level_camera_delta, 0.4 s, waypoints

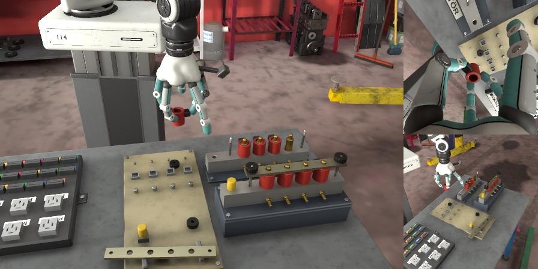R -46 465 749, 0 100 -1, -94 -1 -33, 39, tips 0 -27 146, 94 -31 142, 16 22 146, -17 22 146, -99 -32 141. Camera 1477, 0 58 82, 100 -1 0

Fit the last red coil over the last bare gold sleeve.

R614488501501433499485t500507497i495501503m495494497r505494497l499500500
